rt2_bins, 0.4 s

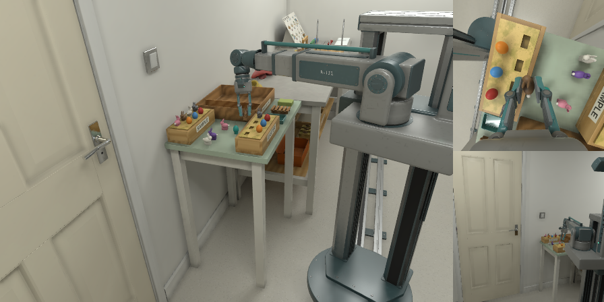R 46 -559 128, 23 22 -95, 59 -80 -4, 23. Base. Camera 1067 265 680, -64 -59 -49, -65 76 -7

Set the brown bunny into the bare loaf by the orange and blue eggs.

0 135 148 123 148 123 84 255 128 128 128
